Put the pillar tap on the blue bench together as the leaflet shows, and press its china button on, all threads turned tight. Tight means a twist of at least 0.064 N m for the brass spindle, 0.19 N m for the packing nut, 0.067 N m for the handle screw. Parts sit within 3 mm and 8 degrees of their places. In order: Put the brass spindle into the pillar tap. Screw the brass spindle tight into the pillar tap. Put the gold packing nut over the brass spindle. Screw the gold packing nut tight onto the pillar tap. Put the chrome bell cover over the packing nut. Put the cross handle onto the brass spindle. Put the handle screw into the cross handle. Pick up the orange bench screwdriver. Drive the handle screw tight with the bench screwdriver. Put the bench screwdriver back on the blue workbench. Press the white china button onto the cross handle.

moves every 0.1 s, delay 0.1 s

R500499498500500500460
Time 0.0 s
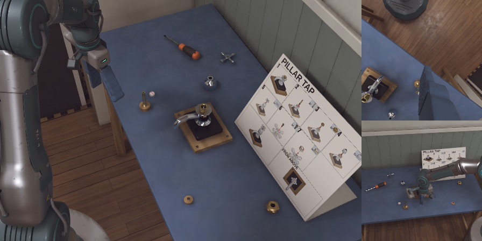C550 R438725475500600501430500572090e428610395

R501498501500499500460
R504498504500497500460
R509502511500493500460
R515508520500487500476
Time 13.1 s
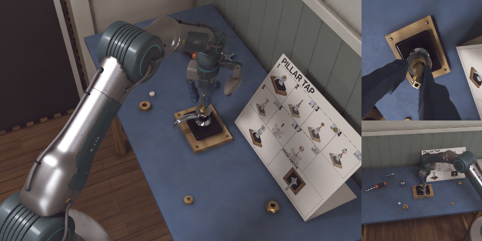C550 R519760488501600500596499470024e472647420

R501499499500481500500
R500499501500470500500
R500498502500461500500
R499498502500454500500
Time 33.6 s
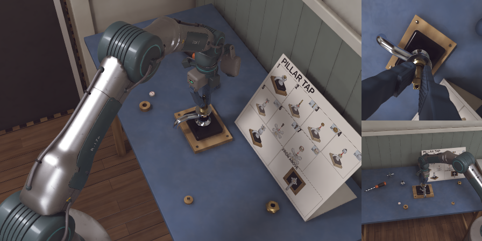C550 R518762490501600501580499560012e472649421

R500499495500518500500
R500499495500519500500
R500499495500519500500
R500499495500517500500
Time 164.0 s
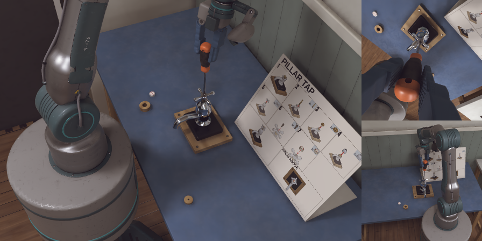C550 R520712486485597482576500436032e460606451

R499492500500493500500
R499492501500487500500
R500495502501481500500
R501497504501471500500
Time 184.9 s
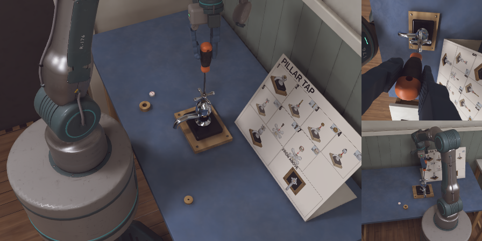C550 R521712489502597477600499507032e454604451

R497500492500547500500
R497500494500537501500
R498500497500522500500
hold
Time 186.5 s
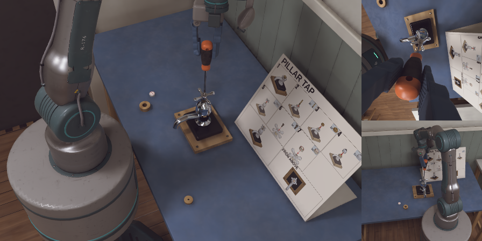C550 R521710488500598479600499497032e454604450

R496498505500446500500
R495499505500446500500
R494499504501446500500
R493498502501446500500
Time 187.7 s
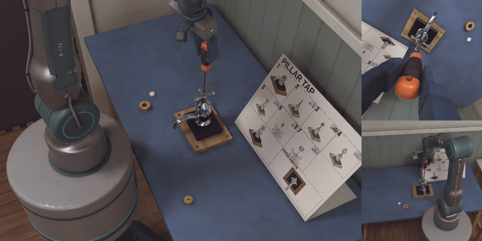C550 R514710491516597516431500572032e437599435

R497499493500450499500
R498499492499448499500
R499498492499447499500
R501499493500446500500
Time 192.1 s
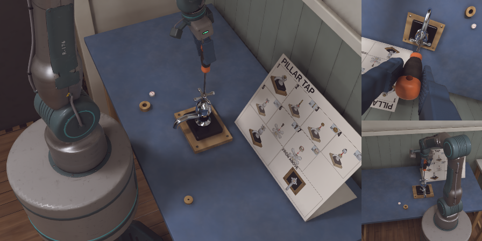C550 R516712493521597507469500595032e439599438

R506499498500554500500
R506499497500555500500
R505499495500555499500
R504499494500555499500
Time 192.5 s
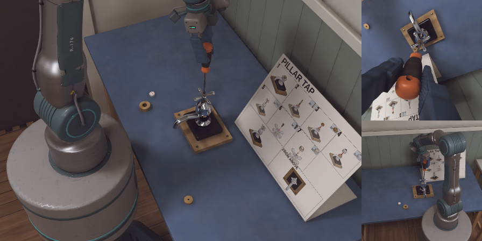C550 R519712492520598490546500589032e445601445

R503499493501555500500
R502499492501555500500
R501499492501555500500
R499499492500554500500
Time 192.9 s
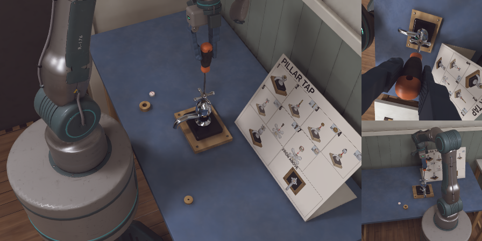C550 R521712490506598479597499525032e453604450

R498499493500552500500
R497499494500546500500
R496499495500536500500
R497499497500520500500
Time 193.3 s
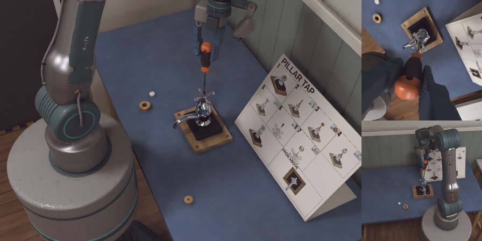C550 R521712487490598481587499450032e458605451

hold
hold
R499498499
R499495499501497500500
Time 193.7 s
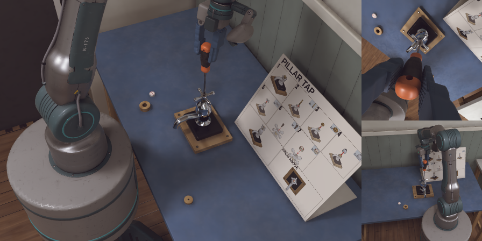C550 R520712486487598483576499436032e459606450

R499492499501493500500
R500492500501488499500
R501496501500482499500
R501498502500471500500
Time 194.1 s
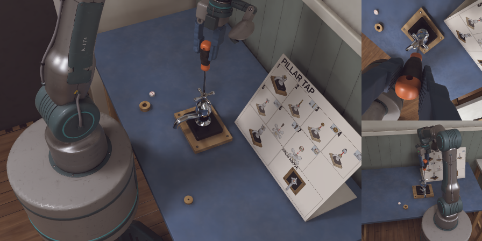C550 R520710486489598483583500444032e457605449

R501499504500462500500
R500499505500454500500
R499498506500449499500
R498498506501448499500
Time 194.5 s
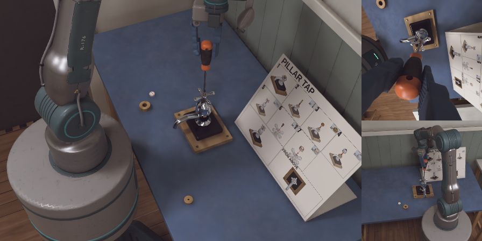C550 R521710488500598479600500495032e454604450

R496499505501447500500
R495499505500447500500
R494498504500447500500
R493498503500447500500
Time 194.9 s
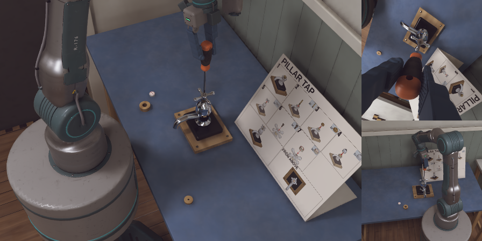C550 R520710491516598485572499569032e447602446

R493498501501448501500
R493498500501448501500
R493499499500449500500
R493499498500450500500
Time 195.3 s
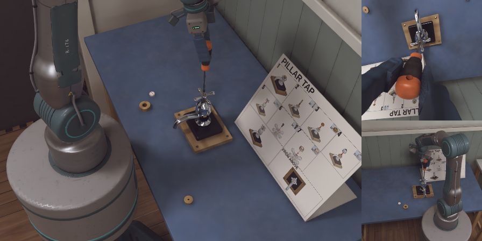C550 R517710492521598501501499600032e440600440

R493499497500451500500
R494499496500456500500
R495499495500461500500
R496500496500469500500
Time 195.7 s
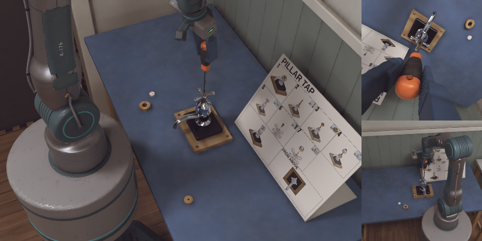C550 R515710491517598515435500576032e437599436

R497500497499477500500
R498500498499486500500
hold
hold
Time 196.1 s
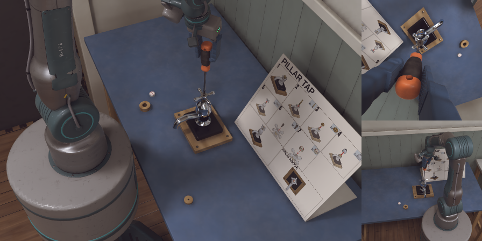C550 R514711490510598519412500548032e438599436

R499499500
R499500500
R499502500
R499503500500501500500
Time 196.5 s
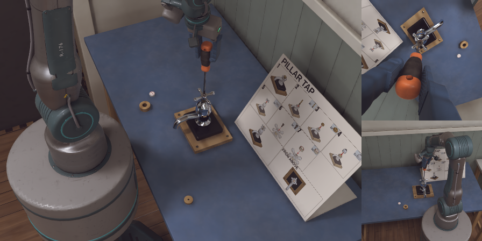C550 R514711491510598519412500548032e438599436

R499501500500508500500
R500500501500517500500
R501499502500528500500
R502499502500537500500
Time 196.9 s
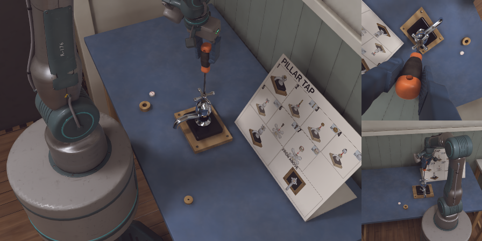C550 R514712491513598517419500558032e438599436

R504499502500543500500
R505499502500546500500
R506499501500549500500
R506499499500551500500
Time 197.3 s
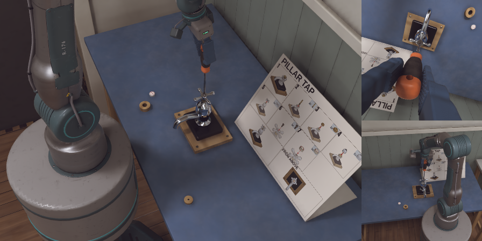C550 R516712493521598507468500595032e439599438

R506499498500552500500
R505499497500551500500
R504499496500546500500
R503499495501539500500
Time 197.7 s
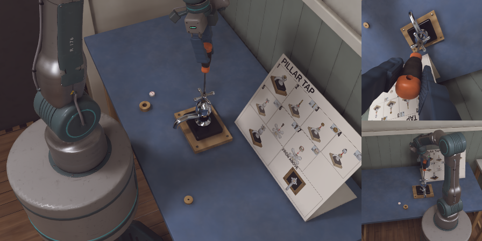C550 R519712492519598491543500590032e445601445

R502499496501530500500
R501499497500522500500
R500499498500518500500
R500499497500517500500
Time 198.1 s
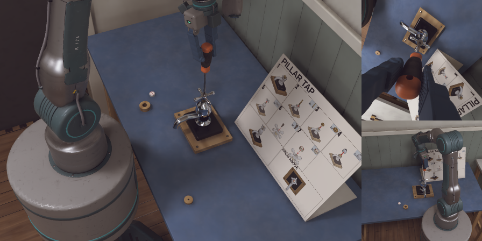C550 R520712491513598484580499560032e449602448

R500499498500511500500
hold
hold
R499499497501507500500
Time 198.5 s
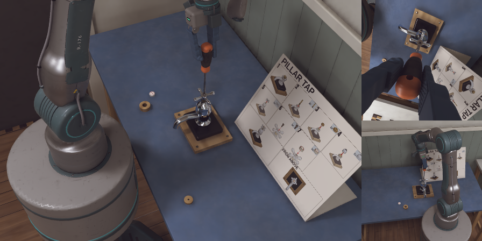C550 R521712490510598481589499546032e451603449

R500499496501515500500
R500499496501518501500
R500499497500517501500
R499499498500512500500
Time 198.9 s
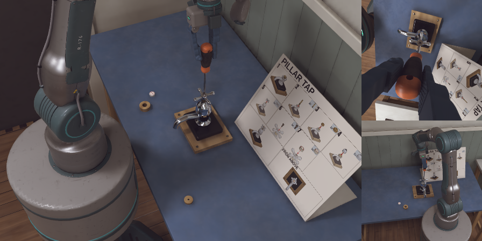C550 R521712489507598481595499530032e452603449

R499499498500508500500
R499499498501506500500
R499499498501506500500
R499499499500506500500
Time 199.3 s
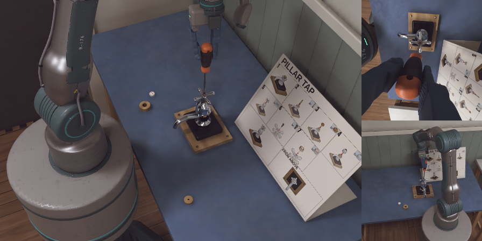C550 R521712489504598480599499516032e453604450

R499499499500499500500
hold
hold
hold
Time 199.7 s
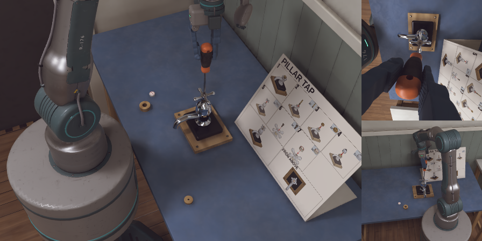C550 R521712489504598480599499515032e453604450

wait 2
R499500499500501500500
R499500498500506500500
R500500497500512500500
R500500497500515501500
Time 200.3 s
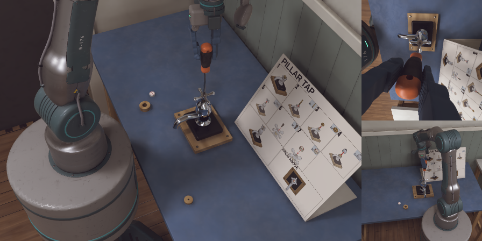C550 R521712489503598480599499511032e454604450

R499500497500514500500
R498500498500509500500
hold
hold
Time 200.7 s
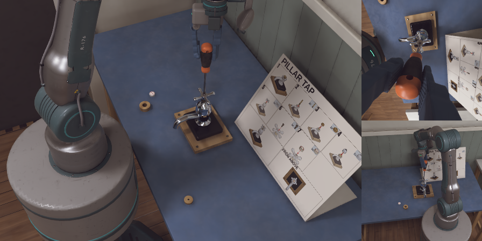C550 R521712488499598480600500494032e455604450

R499496499
R499492499
R498486503501501501500
R497481509502500502500
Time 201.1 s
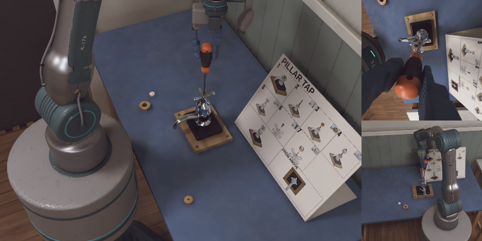C550 R521712488499598480600500493032e455604450

R496491522503497505500
R496508535504494509500
R495519547507492513500
R493523553510491515500
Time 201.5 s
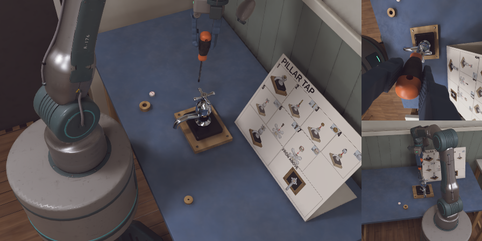C550 R520711500490598484600510499032e458606454

R491525554513490516500
R491526555516489517500
R491527555518488517500
R492529554520489516500
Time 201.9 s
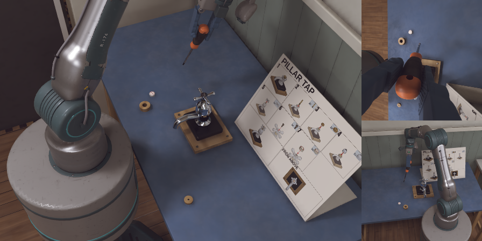C550 R517722524468595499593532519032e472617468

R492530553523490515500
R492531553525490514500
R493532552526492513500
R493533551527493511500
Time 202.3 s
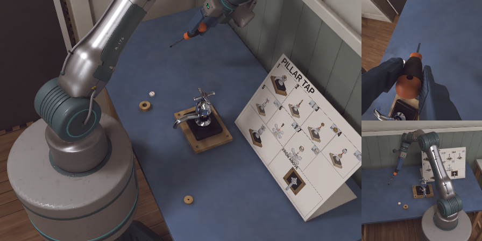C550 R514736548446582521579540546032e485633479

R494535549528495509500
R494537547528497507500
R495540544527498505500
R496542541526500504500
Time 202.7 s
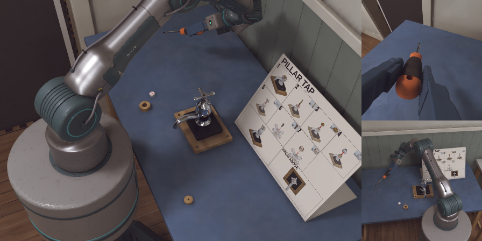C550 R512752570435561544570527566032e496654489

R496546536525502503500
R497548531523503501500
R498547522520504500500
R499543514515504499500
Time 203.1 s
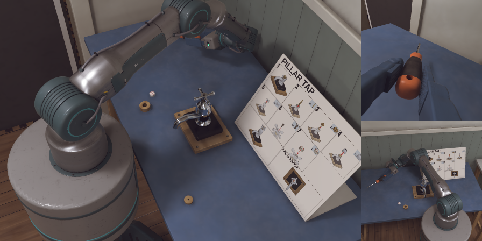C550 R511772586433541562570505572032e501680496

R499534507510503499500
R499524502507502499500
R499515499
R500508498
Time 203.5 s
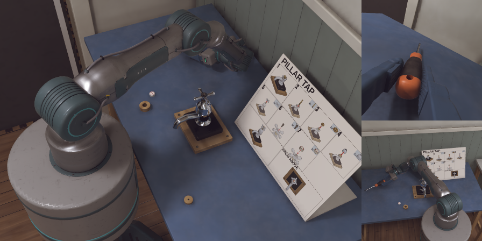C550 R511786589436532569572494569032e503697498

hold
R499500499
hold
hold
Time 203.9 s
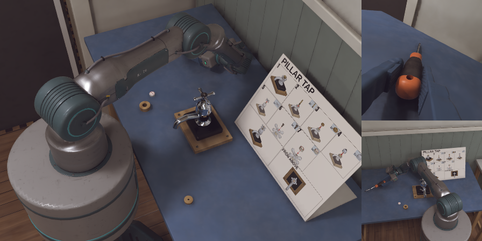C550 R511788589436533570572494569032e503700498

hold
hold
R500497498
hold
hold
R499498498
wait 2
R499499499
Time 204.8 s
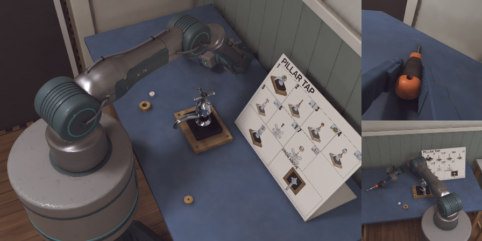C550 R511787589436533570572494569032e503699498

R499501499
R499503498
R499504498
R500504498
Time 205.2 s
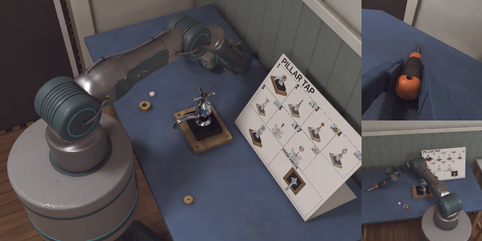C550 R511789589436532570572494569032e503701498

R499503499
R499502499
R499498499500500500500
hold
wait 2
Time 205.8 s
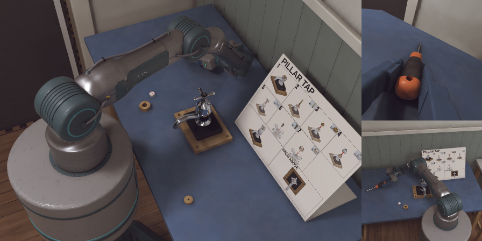C550 R511790589436532570572495569032e503703498

hold
hold
R499498499500500499513
hold
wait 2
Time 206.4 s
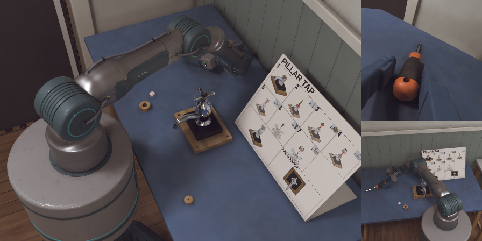C550 R511790589436533570572494569044e503702498

R499498499
R500494499
R500488499
R501480500
R499475498500499498500
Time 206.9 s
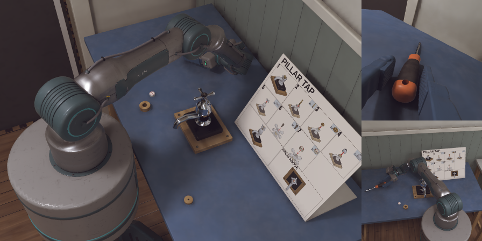C550 R511788589436533569572494569045e503700498

R495474492500496493500
R488477483501491486500
R478485470501484477500
R470493460502476470500
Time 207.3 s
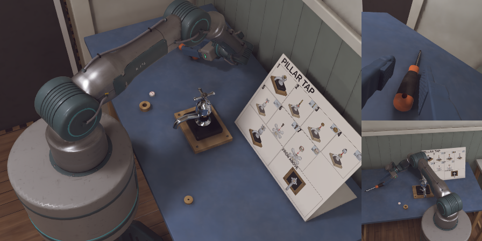C550 R509778586436539566567486573045e502685498

R468499455503469466500
R469503454504464466500
R471505457505460467500
R474506459506458469500
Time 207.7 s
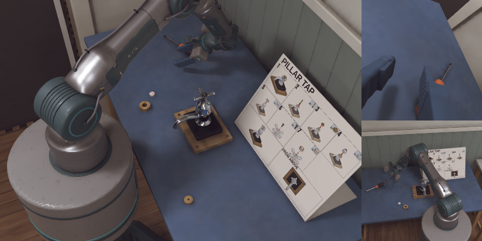C550 R496777568439567542518461590045e493661497

R475506460507456472500
R475507460507455475500
R475508461507454478500
R475508461507453480500
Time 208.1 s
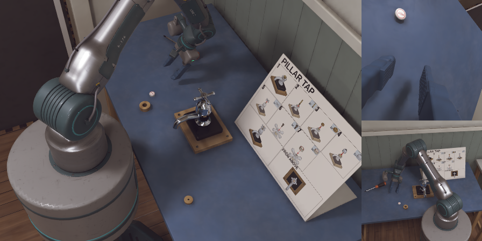C550 R485781551455588516445459573045e480646498

R474509461507454482500
R476509463506459486500
R480508470504469490500
R486506479502480494500
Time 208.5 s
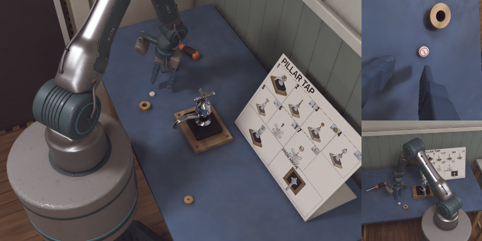C550 R474785536475597502405475517045e469638498

R491504487500489497500
R495502493500494499500
hold
hold
